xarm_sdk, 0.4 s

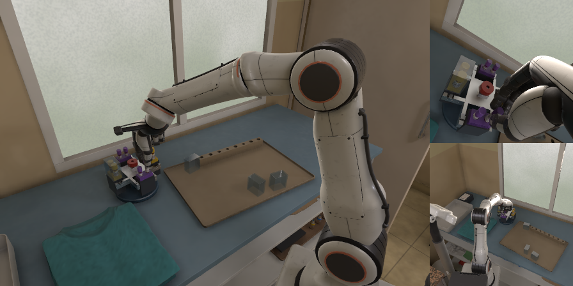R 702 -89 172, 6 -2 -100, 85 -52 6, 5, tips 22 54 176, 34 81 178, 9 79 178, -15 61 79, -31 59 72. Base. Camera 121 467 709, 42 -74 -52, -87 -50 1
arm.set_servo_cartesian([701.6, -89.1, 171.6, 176.7, -0.8, 58.5])
arm.set_gripper_position(33)
arm.move_thumb(22.5, 53.6, 176.4)
arm.move_index(34.0, 81.3, 178.1)
arm.move_middle(9.2, 79.1, 177.9)
arm.move_ring(-14.7, 61.0, 79.3)
arm.move_little(-31.2, 59.3, 72.0)
base.move(0.0, 0.0, 0.0)

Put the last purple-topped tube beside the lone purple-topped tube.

arm.set_servo_cartesian([701.7, -89.4, 149.3, 176.7, -0.8, 58.5])
arm.set_gripper_position(0)
arm.move_thumb(23.5, 59.6, 174.4)
arm.move_index(33.0, 76.3, 176.1)
arm.move_middle(9.3, 77.1, 176.9)
arm.move_ring(-15.1, 61.6, 79.0)
arm.move_little(-30.3, 58.8, 72.8)
base.move(0.1, 0.0, 0.0)
